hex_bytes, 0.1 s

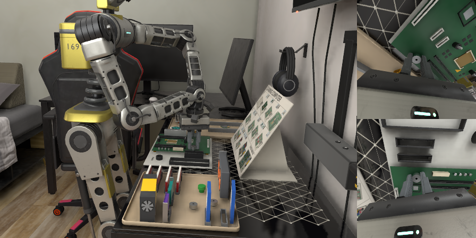R 70 429 1248, 0 100 0, -98 0 -18, 21. L 86 429 1425, 0 100 0, -87 0 -49, 21. Base. Camera 1228, 1 25 97, 100 -2 0

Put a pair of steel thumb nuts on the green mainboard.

8038048017FE7FF9A6FFF7FA7FF8008017FF875AB4800800800
